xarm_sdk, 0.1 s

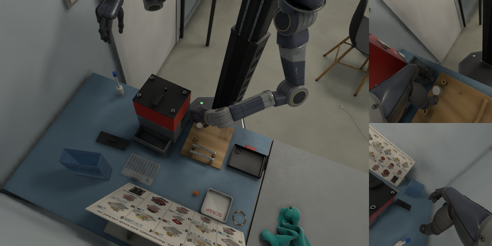R 460 -273 421, 24 9 -97, 91 33 26, 70, tips 15 4 124, 24 89 125, 7 89 125, -10 40 66, -21 39 59. L 339 102 66, 0 0 -100, 13 99 0, 40, tips 15 -19 124, 23 -74 125, 6 -74 126, -10 -40 66, -21 -39 59. Base. Camera 825 400 1068, -37 -31 -88, -68 73 4
right.set_servo_cartesian([460.5, -272.6, 420.8, 164.9, -0.1, 109.8])
right.set_gripper_position(624)
right.move_thumb(15.2, 3.8, 124.4)
right.move_index(23.9, 89.2, 125.3)
right.move_middle(6.5, 89.3, 125.4)
right.move_ring(-9.7, 40.5, 65.6)
right.move_little(-21.4, 38.8, 59.3)
left.set_servo_cartesian([339.4, 102.1, 66.1, 179.9, -0.1, 172.3])
left.set_gripper_position(353)
left.move_thumb(14.8, -19.4, 124.2)
left.move_index(23.3, -74.1, 125.2)
left.move_middle(6.3, -74.4, 125.6)
left.move_ring(-9.8, -40.2, 66.3)
left.move_little(-21.5, -39.4, 59.4)
base.move(0.0, 0.0, 0.0)

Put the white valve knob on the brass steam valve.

right.set_servo_cartesian([460.5, -272.7, 420.7, 165.0, 0.0, 109.9])
right.set_gripper_position(625)
right.move_thumb(15.3, 3.7, 124.4)
right.move_index(23.9, 89.4, 125.3)
right.move_ring(-9.8, 40.5, 65.8)
right.move_little(-21.2, 38.8, 59.3)
left.set_servo_cartesian([340.4, 101.6, 60.7, 179.9, -0.1, 171.8])
left.set_gripper_position(354)
left.move_thumb(14.9, -19.8, 124.1)
left.move_index(23.3, -73.7, 125.2)
left.move_middle(6.3, -73.9, 125.5)
left.move_ring(-9.8, -40.6, 66.4)
left.move_little(-21.3, -39.4, 59.4)
